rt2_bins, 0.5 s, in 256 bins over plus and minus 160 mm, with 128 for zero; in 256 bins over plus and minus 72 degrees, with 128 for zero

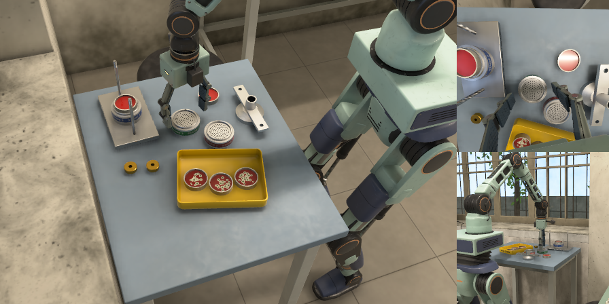R 520 -110 51, 0 0 -100, -95 -31 0, 92. Base. Camera 733 699 929, -24 -58 -78, -95 32 5

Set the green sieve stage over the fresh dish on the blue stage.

0 129 128 119 128 128 129 85 128 128 128
